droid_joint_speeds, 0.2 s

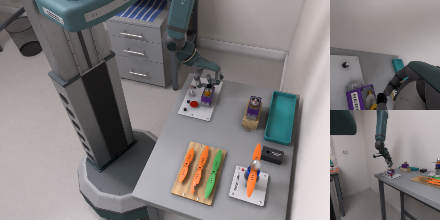R joints -32 69 124 -55 -26, 406 219 69, 24 -16 -96, 60 80 2, 8, tips 18 30 106, 18 62 108, 7 44 66. Torso joints 905. Base. Camera 869 -433 844, -49 45 -75, 72 69 -6

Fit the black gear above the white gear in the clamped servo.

[0.00, 0.04, -0.03, -0.01, 0.00, 0.95, 0.000, 0.000, 0.000, 0.000, 0.000, 0.000, 0.000, 0.000, 0.000, 0.000, 0.000, 0.000, 0.00]
